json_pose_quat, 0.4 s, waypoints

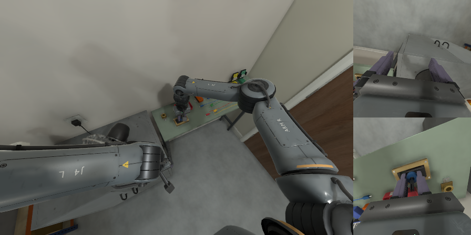R 574 -237 37, 0 0 -100, 14 99 0, 26. L 321 5 136, 0 0 -100, 0 100 0, 94. Camera 221 -30 712, 47 -23 -85, -44 -90 0
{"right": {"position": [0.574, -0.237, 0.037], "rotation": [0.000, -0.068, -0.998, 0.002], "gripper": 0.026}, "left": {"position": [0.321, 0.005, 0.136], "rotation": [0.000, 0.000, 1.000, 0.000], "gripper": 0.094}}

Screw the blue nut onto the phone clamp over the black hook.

{"right": {"rotation": [-0.001, -0.174, -0.985, 0.000], "gripper": 0.000}}
